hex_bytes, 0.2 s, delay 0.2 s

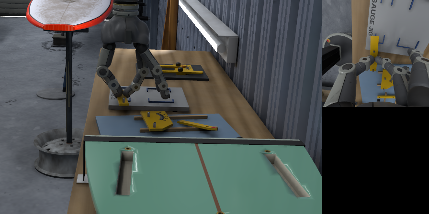R -72 352 1244, 0 100 -1, 98 0 18, 0, tips 0 -14 176, 30 96 176, 0 8 178, -30 96 176. Camera 414, 1 30 95, 100 -5 0

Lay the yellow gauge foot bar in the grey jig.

9B383F83480D7EA88EFFF800800800800800800800800800800800800
